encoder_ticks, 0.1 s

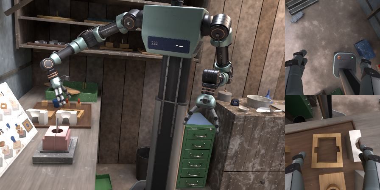R joints -23 66 67 95 -82 -56, 233 -568 926, -20 43 -88, 90 43 0, 126, tips 0 -77 144, 12 76 146, -12 76 145. L joints -41 8 142 4 -84 97, 270 249 977, 30 0 -95, 0 -100 0, 126, tips 0 75 145, 12 -74 147, -12 -74 147. Torso joints 880. Base. Camera 1341 369 1377, -90 -36 -26, -39 91 10
1785,2801,2815,3132,1112,1413,126,0,-77,144,12,76,146,-12,76,145,1585,2142,3665,2098,1094,3147,126,0,75,145,12,-74,147,-12,-74,147,880,0,0,2048

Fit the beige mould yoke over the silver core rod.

1743,2795,2795,3164,1121,1380,126,0,-77,144,12,76,146,-12,76,146,1586,2143,3665,2098,1094,3147,126,0,75,145,12,-74,147,-12,-74,147,880,0,0,2048
